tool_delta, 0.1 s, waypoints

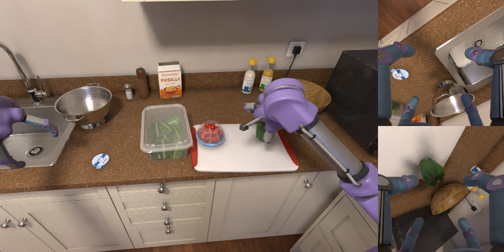R 301 442 576, 30 68 67, 29 -74 61, 123, tips 0 -71 179, 71 0 179, 0 71 179, -71 0 179. L -525 446 457, -11 93 34, -95 0 -32, 145, tips 0 75 179, 80 1 179, 0 -90 179, -80 0 179. Camera 625, 0 65 76, 100 0 0

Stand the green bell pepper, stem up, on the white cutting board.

R491525462501500500499t500499500i500500500m500499500r500500500 L501500500500502500499t500500500i500500500m500500500r500500500
